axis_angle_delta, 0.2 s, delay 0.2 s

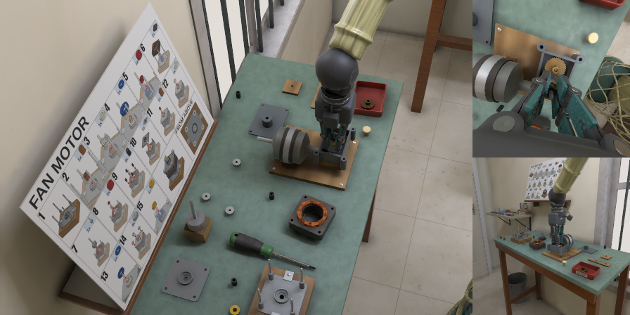R 648 -107 96, 0 0 -100, -100 -1 0, 14. Camera 446 786 1278, 27 -53 -80, -93 -34 -9

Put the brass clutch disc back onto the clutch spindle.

position: 0.0 -0.1 -0.5; rotation: 0.43 -0.69 -0.59 0.1; gripper: 0.8
